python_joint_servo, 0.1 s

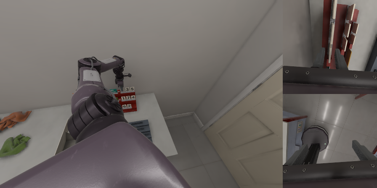R joints -20 125 23 122 -71 28 140, 399 -319 444, 0 0 -100, 0 -100 0, 110. L joints 33 85 -55 51 -70 10 -148, 299 715 221, 0 0 -100, -42 -91 0, 24. Torso joints 929. Base. Head 57 46. Camera 98 70 840, 37 58 -73, 84 -55 0
right.servo_j([-0.341, 2.188, 0.406, 2.123, -1.236, 0.482, 2.437])
right.gripper.move(0.110)
left.servo_j([0.567, 1.480, -0.959, 0.884, -1.216, 0.181, -2.590])
left.gripper.move(0.024)
torso.move(0.929)
base.move(0.000, 0.000, 0.000)
head.move(0.994, 0.811)

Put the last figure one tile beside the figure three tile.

left.servo_j([0.575, 1.499, -0.953, 0.901, -1.234, 0.180, -2.587])
head.move(0.992, 0.811)
